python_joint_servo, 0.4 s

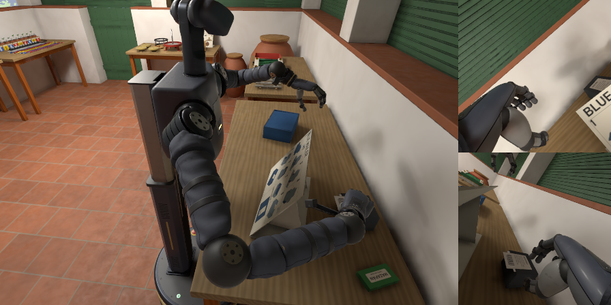R joints 48 63 -61 96 131 -33 -63, 555 -199 186, 21 47 -86, 48 72 51, 36, tips 15 22 124, 23 72 126, 6 73 125, -10 40 66, -21 39 60. L joints 26 69 -14 135 54 -57 33, 498 241 334, 41 -16 -90, -84 33 -44, 56, tips 15 -11 124, 21 -82 125, 4 -82 125, -12 -83 122, -27 -85 109. Torso joints 749. Base. Camera 232 -774 780, -8 82 -57, 100 10 0
right.servo_j([0.846, 1.092, -1.073, 1.676, 2.284, -0.578, -1.103])
right.gripper.move(0.036)
right.move_thumb(0.015, 0.022, 0.124)
right.move_index(0.023, 0.072, 0.126)
right.move_middle(0.006, 0.073, 0.125)
right.move_ring(-0.010, 0.040, 0.066)
right.move_little(-0.021, 0.039, 0.060)
left.servo_j([0.455, 1.211, -0.251, 2.350, 0.942, -0.991, 0.576])
left.gripper.move(0.056)
left.move_thumb(0.015, -0.011, 0.124)
left.move_index(0.021, -0.082, 0.125)
left.move_middle(0.004, -0.082, 0.125)
left.move_ring(-0.012, -0.083, 0.122)
left.move_little(-0.027, -0.085, 0.109)
torso.move(0.749)
base.move(0.000, 0.000, 0.000)

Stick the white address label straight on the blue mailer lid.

right.servo_j([0.778, 0.894, -1.019, 1.448, 2.394, -0.752, -1.427])
right.gripper.move(0.037)
right.move_thumb(0.015, 0.021, 0.124)
right.move_index(0.023, 0.073, 0.126)
right.move_middle(0.006, 0.074, 0.126)
left.servo_j([0.454, 1.212, -0.251, 2.350, 0.942, -0.990, 0.575])
left.move_middle(0.004, -0.082, 0.126)
